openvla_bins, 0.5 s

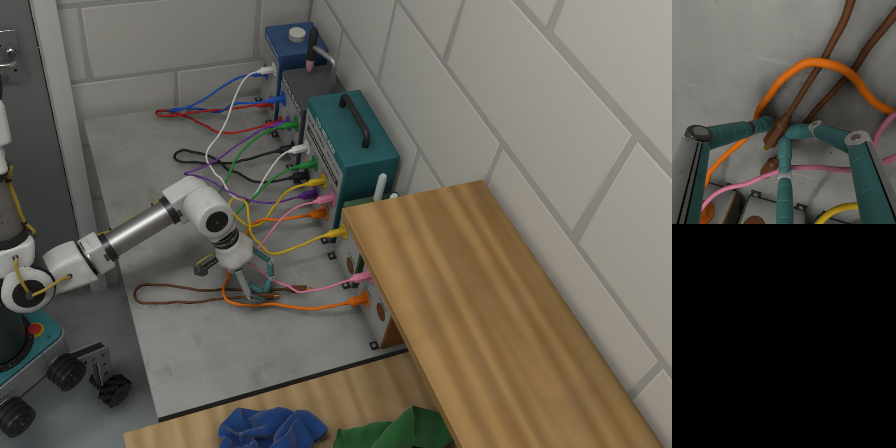R -167 154 1644, 28 61 74, -6 -76 64, 10, tips 0 -19 203, 4 5 199, -7 6 200. Base. Camera 1372, 13 -65 -75

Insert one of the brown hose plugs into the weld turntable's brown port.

122 122 118 128 128 128 0 128 128 128 128 128 128 128 128 128 128 128 128
